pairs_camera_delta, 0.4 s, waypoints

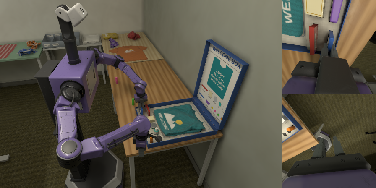R 5 311 1015, 1 81 59, -10 59 -80, 30. L -1 107 1492, 0 81 59, -97 14 -19, 11. Base. Camera 1056, 0 -80 -59

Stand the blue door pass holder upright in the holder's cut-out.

R: position x=+0 y=+0 z=+0 | L: position x=-1 y=+3 z=+4 rotation rx=-0.1 ry=+0.1 rz=-0.2 grip=-3 | base forward=+0 left=+0 turn_left=+0.0
